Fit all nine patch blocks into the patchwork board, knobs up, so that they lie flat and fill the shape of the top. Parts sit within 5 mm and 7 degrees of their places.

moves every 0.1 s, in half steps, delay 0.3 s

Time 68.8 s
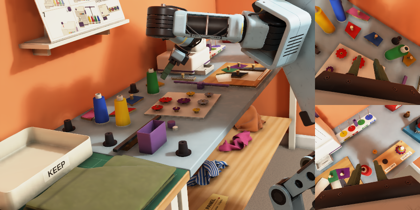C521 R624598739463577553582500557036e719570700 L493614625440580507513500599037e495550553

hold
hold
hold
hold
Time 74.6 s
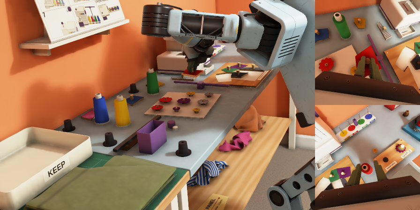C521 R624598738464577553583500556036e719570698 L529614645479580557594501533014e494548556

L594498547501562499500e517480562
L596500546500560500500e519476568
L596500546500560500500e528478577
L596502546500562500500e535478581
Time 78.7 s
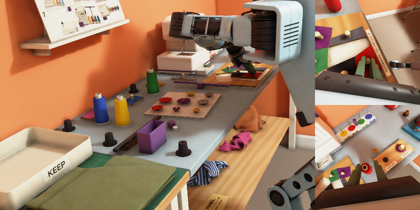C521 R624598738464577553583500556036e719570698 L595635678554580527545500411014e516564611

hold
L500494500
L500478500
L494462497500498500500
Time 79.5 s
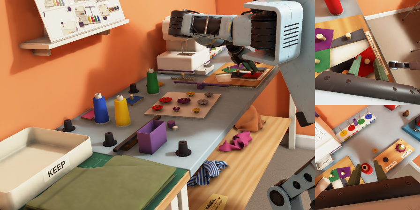C521 R624598738464577553583500556036e719570698 L594629678553580528547500412036e514559609

L384482477501444499500
L381492488500442497500
L381492502501440499500
L384496513500440500500e478504452
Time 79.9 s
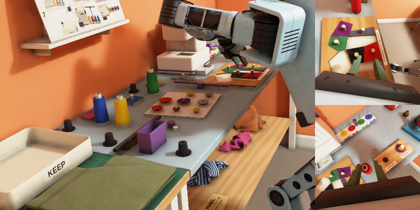C521 R624598737464576553583500556036e719570698 L576622672543579544571500430036e505547593

L387498525500440500500e487508473
L388500538500440500500e493514490
L388502549503440500500e497518503
L396510555503444500500e506518523
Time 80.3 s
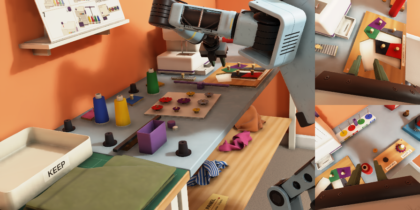C521 R624599737464577553583500556036e719570698 L550621673520579559595500468036e499548582

L412508559501452501500
L433510555500462500500
L456522544500474500500
L474522528501486501500
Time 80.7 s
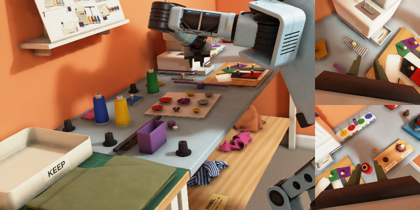C521 R624598738464577553583500556036e719570698 L527622684494578563599500511036e500551586

L490512513
hold
L501500501
hold
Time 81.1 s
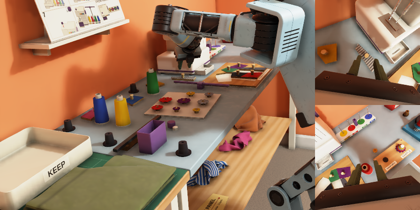C521 R624598738464577553583500556036e719570698 L518626692483578561596500527036e502555591

hold
hold
L499514507
L497530514
L496540518e510520521
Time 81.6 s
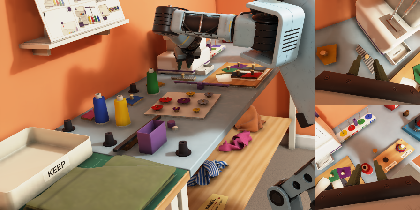C521 R624598738464577553583500556036e719570698 L518626692483577561596500527036e502555592

L494540520e511522523
L494534517e510520518
L497526511
L497514506
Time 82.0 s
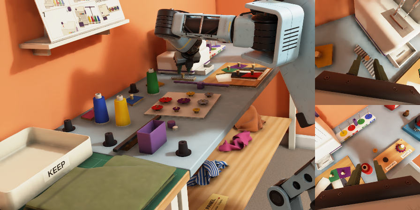C521 R624598738464577553583500556036e719570698 L517633696483578561596500527036e504559596

hold
hold
hold
L500498500500500500464
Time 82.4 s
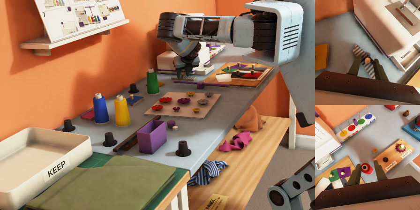C521 R624598738464577553583500556036e719570698 L516637698483578561596500527036e505562597

hold
hold
hold
hold
hold
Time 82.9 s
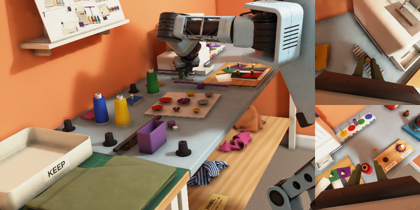C521 R624598738464577553583500556036e719570698 L516637698483578561596500527015e505562597

L503486500
L504460499
L526446489500502500500
L561448473500504500500e497460489
L588460461500506500500e499464490
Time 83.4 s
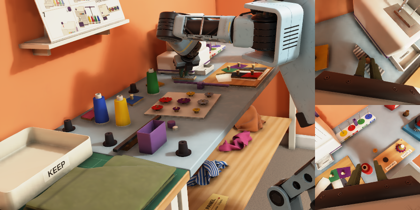C521 R624598738464577553583500556036e719570698 L517633698483577561596500527014e505560597

L602472455499508499500e503480500
L606480454499508499500e507486507
L608486453500508500500e511486517
L608486455500508500500
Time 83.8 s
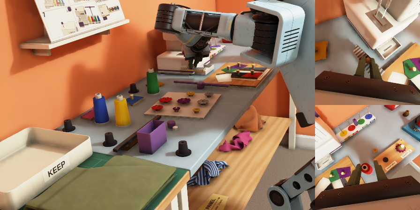C521 R624598738464576553583500556036e719570698 L534623690486577562597500523014e505553595

L609492454499508499500
L608494453500508500500e528498540
L608498453500508500500e536496548
L599508458500506500500e542504551
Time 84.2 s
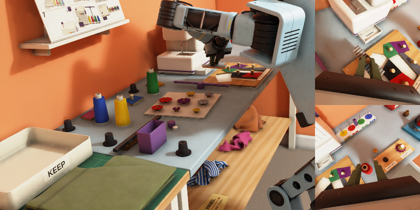C521 R624598738464577553583500556036e719570698 L561620678490578562599500516014e508551599

L581524465499506499500
L555538476
L526546489500502500500
L506538497
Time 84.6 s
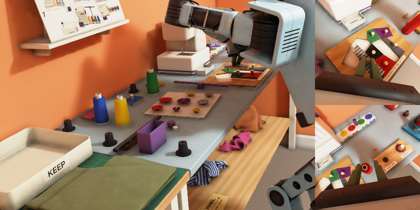C521 R624598738464576553583500556036e719570698 L579622670493577563599500512014e516553610

L500522500
L499508501
L500504500e501496501
hold
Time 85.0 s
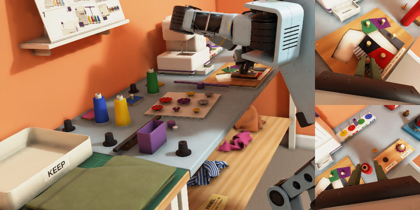C521 R624598738464577553583500556036e719570698 L582630669493577563599500511014e518559613

hold
hold
hold
L499500501
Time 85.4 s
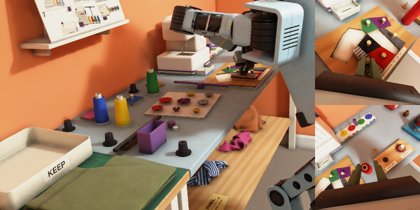C521 R624598738464577553583500556036e719570698 L582631669493578563599500511014e518559613

L499502501
L499506501
L499510501
L500510500
L500508500
L500506500
L500506500
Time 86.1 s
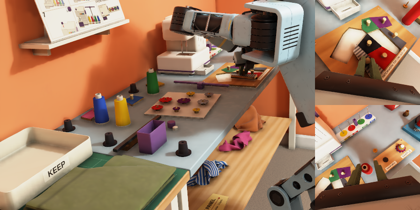C521 R624598738464577553583500556036e719570698 L582632669493577563599500511014e518560613

L500506500
L501506501500502500500
L503506500
L501508499
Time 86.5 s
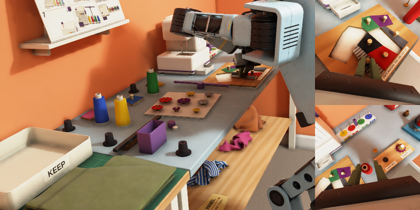C521 R624598738464577553583500556036e719570698 L582634669493578563599500511014e518561613

L501508499
hold
L500500500
hold
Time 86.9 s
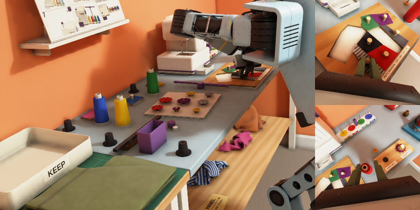C521 R624598738464577553583500556036e719570698 L582635669494577563599500510014e518563613

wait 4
L500500500500500500522
hold
hold
hold
L500498500
